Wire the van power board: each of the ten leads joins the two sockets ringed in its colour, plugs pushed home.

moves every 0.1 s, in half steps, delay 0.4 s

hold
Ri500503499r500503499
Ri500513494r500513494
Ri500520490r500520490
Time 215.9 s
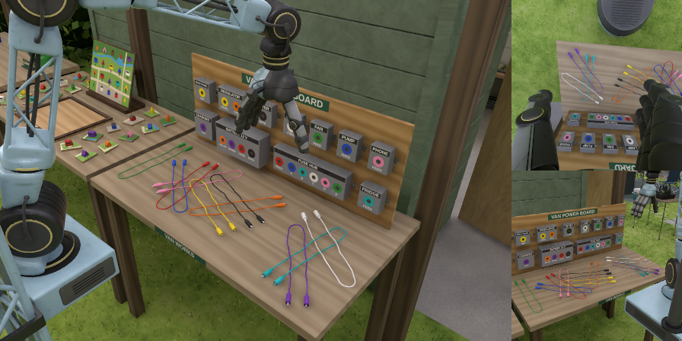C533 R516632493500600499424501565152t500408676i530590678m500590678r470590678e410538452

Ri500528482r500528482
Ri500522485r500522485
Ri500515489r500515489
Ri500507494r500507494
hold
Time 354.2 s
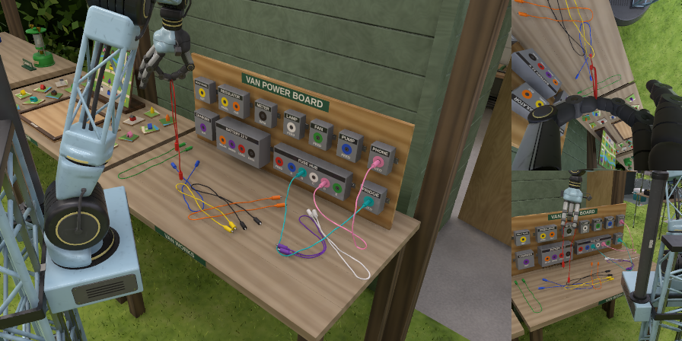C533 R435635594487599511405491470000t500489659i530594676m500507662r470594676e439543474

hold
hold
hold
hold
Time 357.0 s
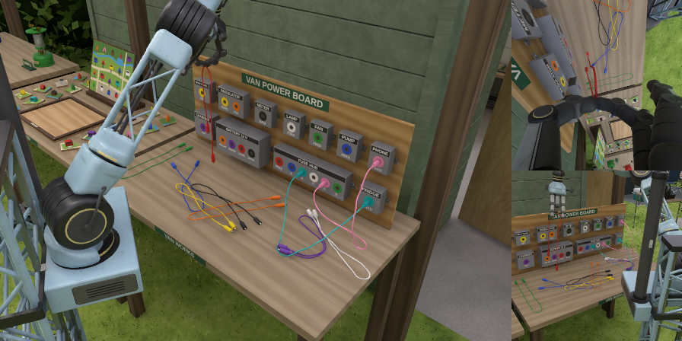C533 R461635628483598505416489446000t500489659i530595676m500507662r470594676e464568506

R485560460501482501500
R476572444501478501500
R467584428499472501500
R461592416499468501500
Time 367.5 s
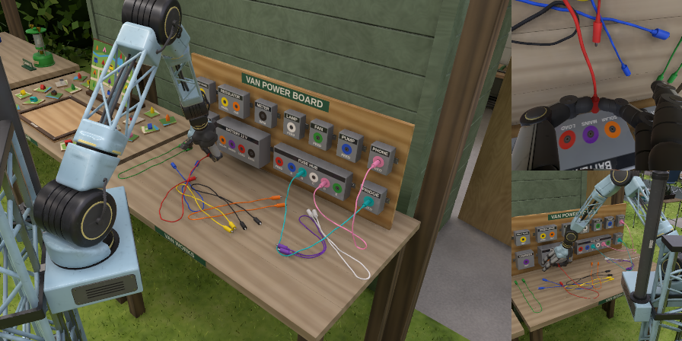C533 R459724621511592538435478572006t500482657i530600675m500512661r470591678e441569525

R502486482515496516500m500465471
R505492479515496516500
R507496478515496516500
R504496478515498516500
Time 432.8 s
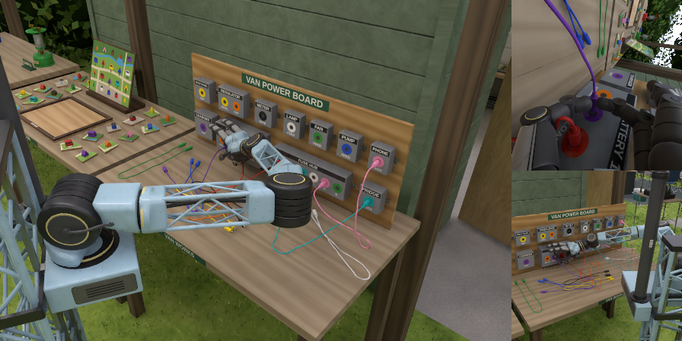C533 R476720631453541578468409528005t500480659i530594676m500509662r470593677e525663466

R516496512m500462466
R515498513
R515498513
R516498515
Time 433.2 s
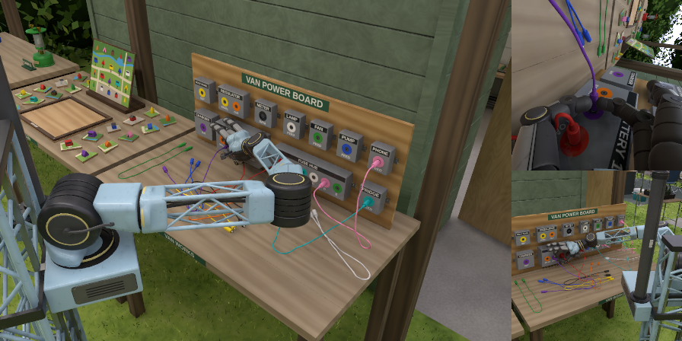C533 R477720633452541578468409528005t500480660i530594676m500509663r470594676e525664467

R516498515
R501502501500500500500
hold
hold
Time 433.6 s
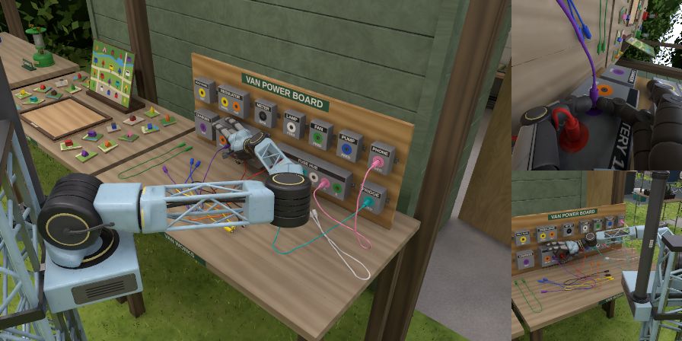C533 R479720634453541578469409528005t500480660i530594676m500509663r470594676e524665468

R501500501
hold
hold
R499500499
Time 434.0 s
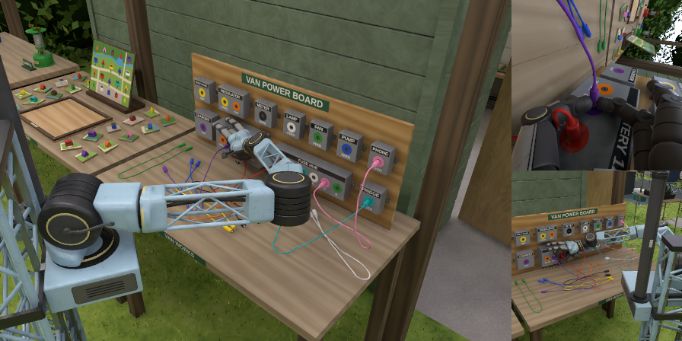C533 R479720634454541579469409528005t500480660i530594676m500509663r470594676e525664468

R497500497
R496500496
hold
hold
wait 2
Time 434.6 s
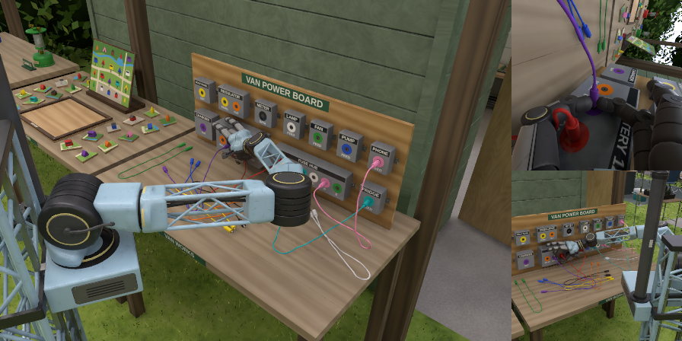C533 R479720634454541579469409528005t500480660i530594676m500509663r470594676e525664468

R500500500t500525483i500503499m500464469r500503499
Rt500515490i500513493m500481483r500515493
Rt500503497i500525485m500502495r500519490
R499500499t500498498m500510497r500521487
R486500488i500515489m500511498r500516489
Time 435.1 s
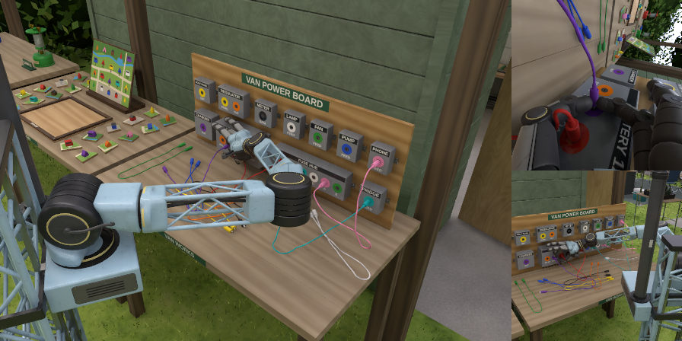C533 R479720634453541578469409528005t500481660i530594676m500509663r470594676e525664467

R474500478500498500500t500497499i500510492m500510500r500513490
R470502476m500504500
R475502479500498500500i500504497m500500501
R486502488
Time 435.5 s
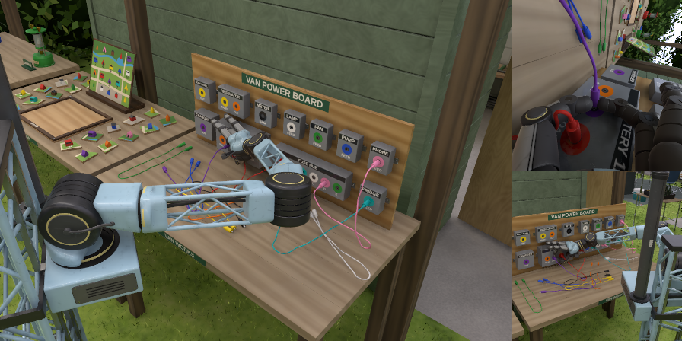C533 R478720634453541578469409528007t500481658i530615665m500512660r470612667e525664468

Rm500499500
Rt500501501
Rt500504501m500496500
Rt500505500m500495500
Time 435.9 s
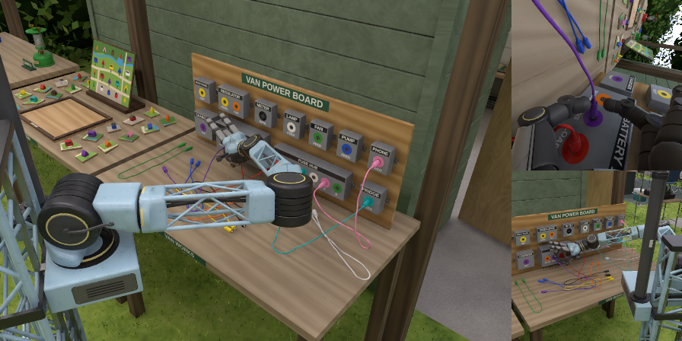C533 R473720629452541578468409528019t500478657i530625657m500520660r470624657e525662465

Rt500505500m500495500
Rt500504500m500495500
Rt500503500m500495500
Rt500498500m500495500
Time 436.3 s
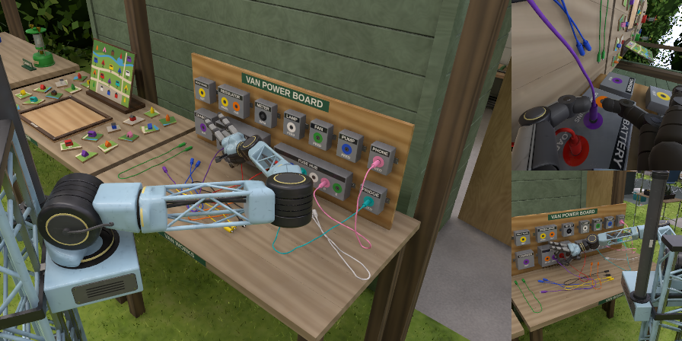C533 R472720629452541578468409528015t500480658i530625657m500518660r470625657e525662465

Rm500495500
Rm500495500
Rt500499500m500495500
Rm500495500
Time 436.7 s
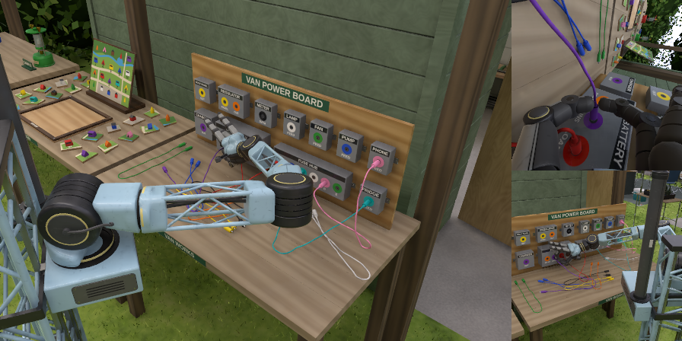C533 R473720629452541578468409528005t500484658i530625657m500512660r470625657e525662465

Rt500504499i500499501m500496498
Rt500508496i500496503m500491494r500497502
Ri500495504r500496504
Rt500508496i500495505m500490493r500495505
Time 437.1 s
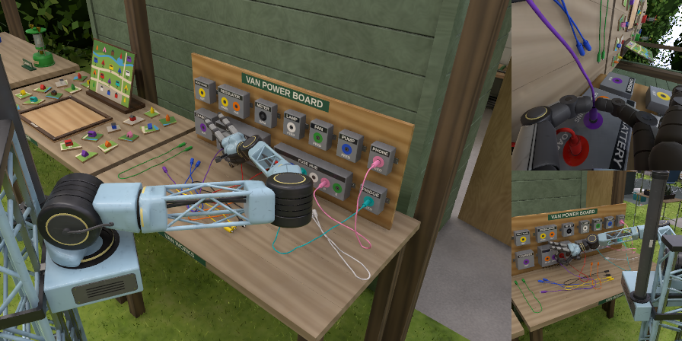C533 R472720629452541578468409528001t500481658i530625657m500506660r470625657e525662465

Rt500509496i500494505m500489493r500493506
R501498499i500494505m500488492r500496503
R504494496t500510495m500487492
R506492497
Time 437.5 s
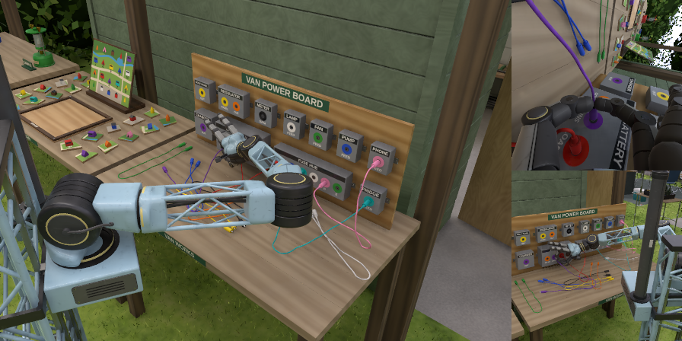C533 R472720629452541578468409528000t500483658i530621660m500506660r470622659e525662465

R506494500t500511494i500498501m500485490
R508498506
R511498509t500512493i500498501m500484489r500504497
R514498509i500497502m500483489
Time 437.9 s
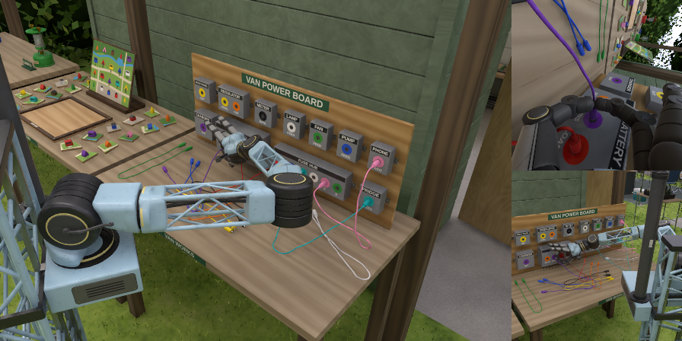C533 R473720628452541578468409528000t500483658i530615665m500506661r470613666e525662464

R515498511
R518498514t500513493i500497502m500482488r500502498
R516498515m500481487r500501499
R518498516
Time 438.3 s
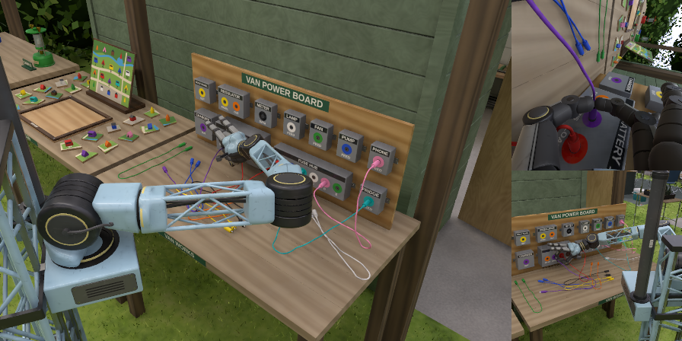C533 R473720629451541577468409528000t500484658i530612666m500506661r470613667e525662465

R522498521t500514492i500498501m500480486
R524498524
R527496527t500515491i500498501m500479485r500502498
R501502501500500500500
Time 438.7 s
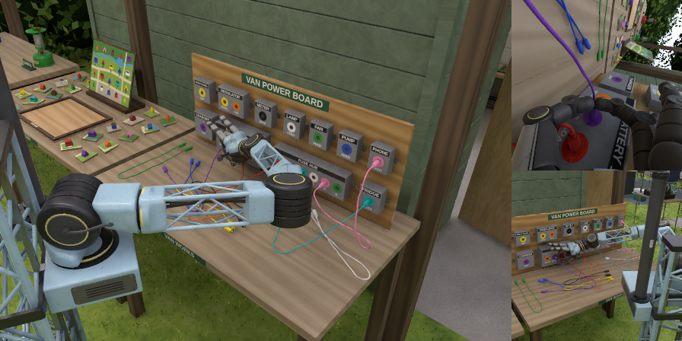C533 R474720630451541577469409528000t500484658i530610668m500506661r470612667e525663465

Rt500516491i500498501m500477484
hold
Rt500516490i500498501m500476482r500505497
Rt500517489i500498501m500475481
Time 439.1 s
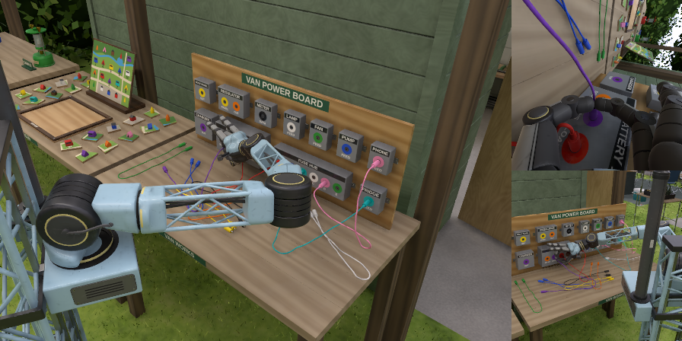C533 R474720630451541577469409529000t500484658i530607669m500506660r470611668e525663466

hold
R503500503t500518489i500498501m500473480r500501499
R501500501
R500500500t500518488i500498502m500472479r500498501
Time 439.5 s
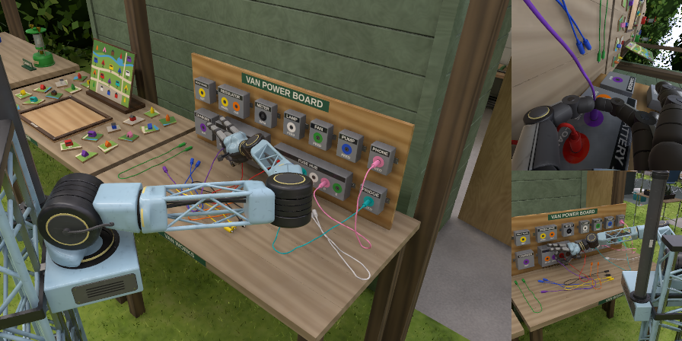C533 R474720629451541577469409529000t500484658i530606670m500506661r470610669e525663465

Rt500519488i500498502m500471478r500496502
Rt500520487i500498502m500471477r500495503
Ri500497501m500470476r500494504
Rr500493504
Rt500519488i500501499m500472478r500496502
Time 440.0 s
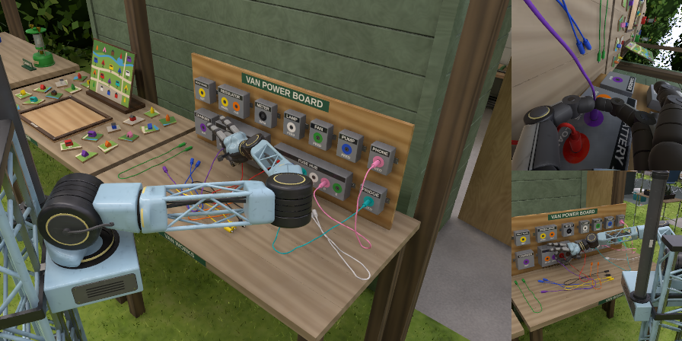C533 R474720629451541577469409529000t500485658i530604671m500506661r470612667e525663465

Rt500510493i500511494m500485488r500506496
R500500503t500499498i500516490m500504496r500516489
Rt500494500i500516489m500512499r500518487
Ri500515488m500514500r500515489
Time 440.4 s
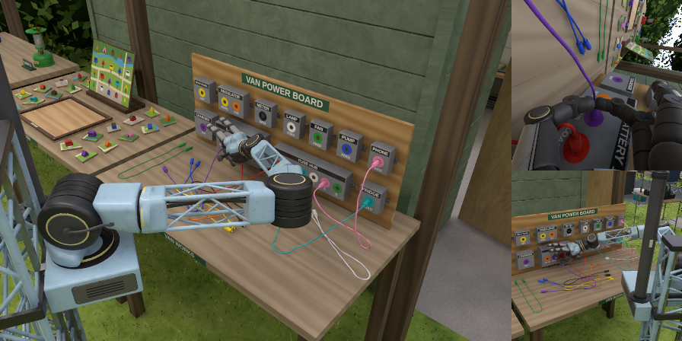C533 R474720629451541577469409529000t500485659i530600673m500506661r470605671e525663465

Rt500494501
R495500491t500495500m500504500
R480500475t500498500
R464496452t500501500m500499500
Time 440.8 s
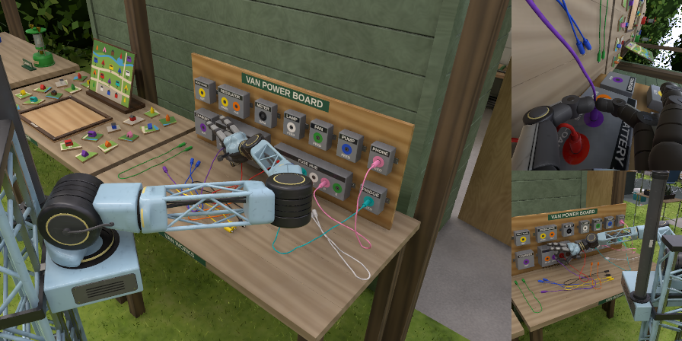C533 R474720630451541577469409529002t500484657i530614665m500509658r470616664e525663466

R452488427t500501500
R452474409499496499500t500497500m500503500
R454460399495490494500t500495500m500505500
R449460420487476485500
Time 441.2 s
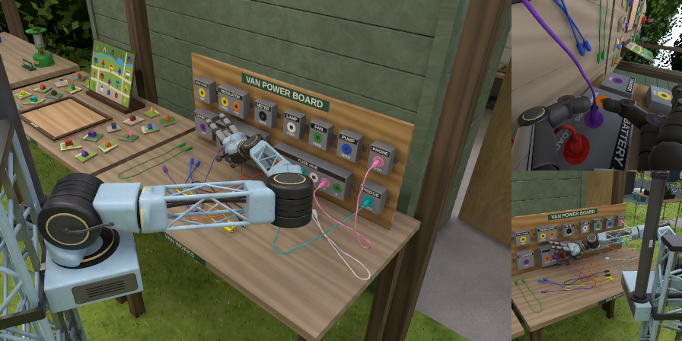C533 R472720628451541577469409529018t500478658i530624657m500519660r470625657e525662464

R431474466480458472500
R422492509478448464500t500499500m500501500
R425504530478446461500e467428636
R432506535482446460500
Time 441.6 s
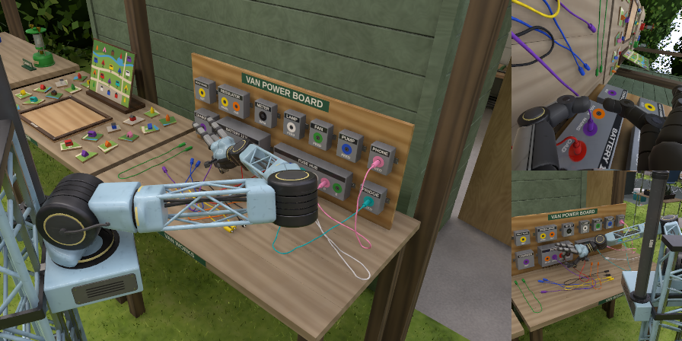C533 R462715610450543575466410529021t500477658i530624657m500521660r470625657e526650451

R436508537488448457500
R433508537492448456500
R430506536496448455500
R433508537499448455500
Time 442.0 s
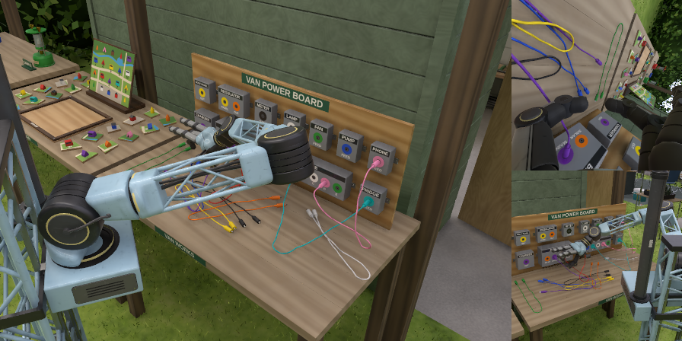C533 R447713607443565550438426525026t500474658i530624657m500524660r470625657e521630469

R432514538505446455500
R433522537511446455500e417462602
R435538535513450458500e421474591
R440552533516458464500e427486580
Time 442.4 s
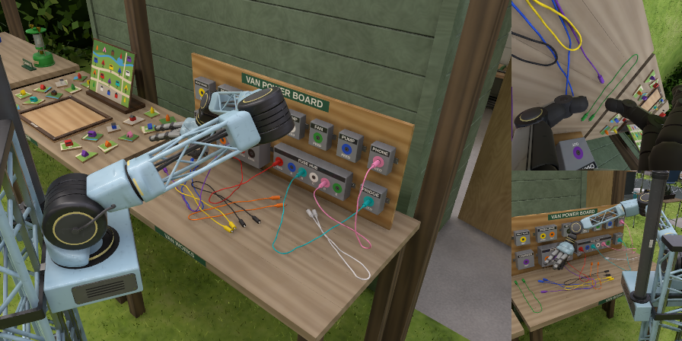C533 R434716614452585524413451499026t500474658i530624657m500524660r470625657e509618497

R455562522512474478500
R474564513506488492500
R490554504
R497540503
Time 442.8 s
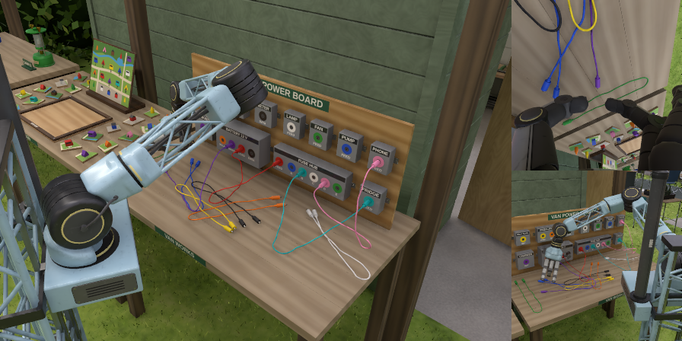C533 R420721622474595515409482462026t500474658i530624657m500524660r470625657e492611519

R499520499
hold
hold
hold
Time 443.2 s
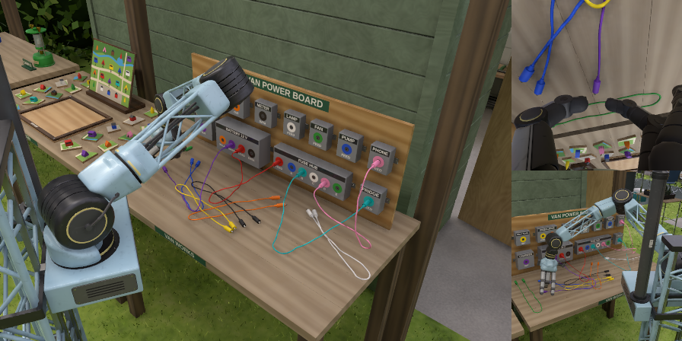C533 R413734626482597517414493449026t500474658i530624657m500524660r470625657e484614529

R500508497501506499500
R500520494501510499500
R499530493499512499500e495508510
R500534494499512499500e495510510
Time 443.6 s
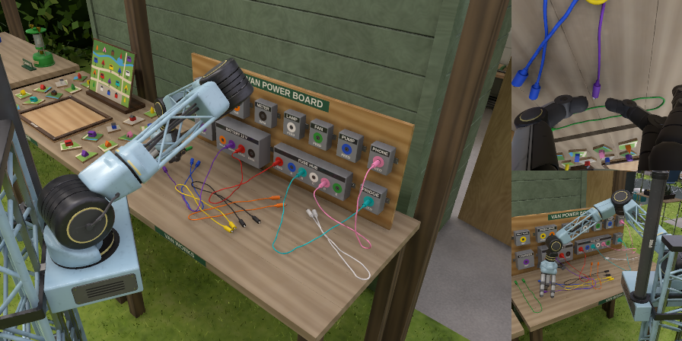C533 R413737626482597517414493450026t500474658i530624657m500524660r470625657e484615530

R499530496e495508510
R497524497500502500500e497508508
R500518497
R501514499
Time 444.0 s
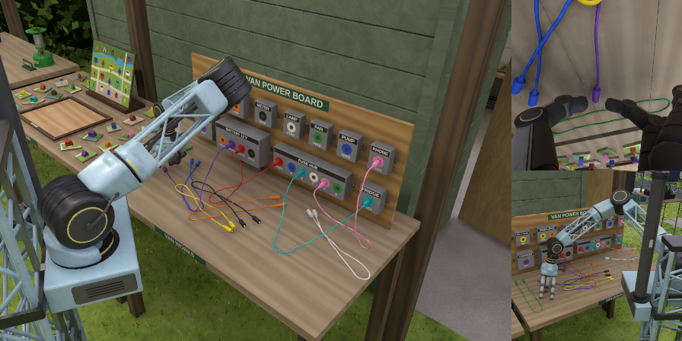C533 R413740625483597519411494455026t500474658i530624657m500524660r470625657e483615531

R500506500
hold
R499506499
Rt500503501m500497500
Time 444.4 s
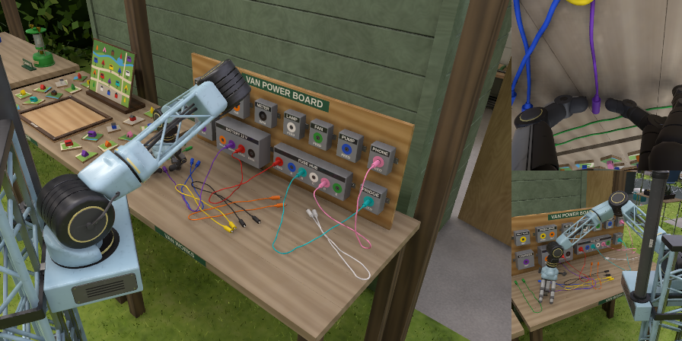C533 R413746625484597519410493458026t500474657i530624657m500524660r470625657e482617533

Rt500504501m500495500
hold
Rt500503501m500495500
Rm500495500
Rt500502501m500495500
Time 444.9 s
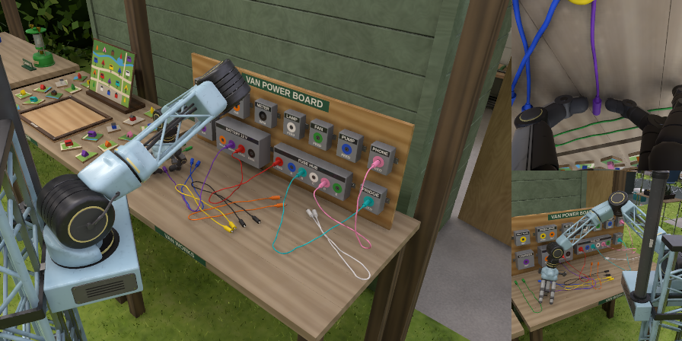C533 R413746625485597519409494458025t500475657i530624657m500523660r470625657e482617533

Rt500502501m500495500
Rt500503501m500495500
Rt500503501m500501500
Rt500501500i500499501m500497498r500498501
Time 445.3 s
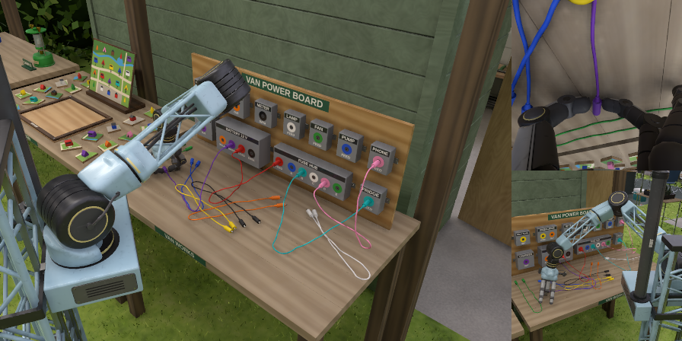C533 R413746625485597519410494458015t500479657i530624657m500517660r470625657e482617533

Rt500503498i500497503m500492495r500495504
Rt500504497i500493505m500488493r500493506
Rt500504498i500492506m500489494r500492506
Rt500506499i500492506m500489495r500492506
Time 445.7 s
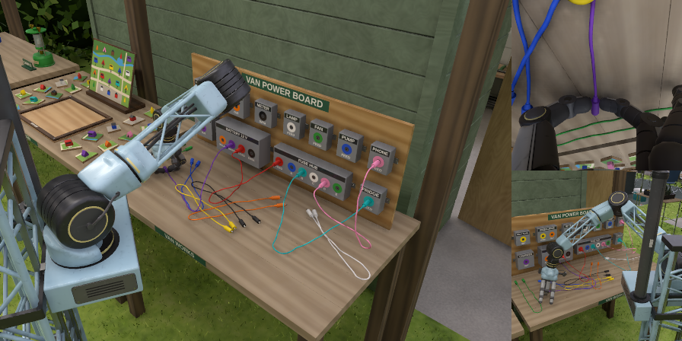C533 R413746625485597519410494458010t500480657i530624657m500514661r470625657e482617533

Ri500492506r500492506
Rr500492505
Rt500506498i500492505r500492505
R500498500t500511495i500492505m500481489r500492505
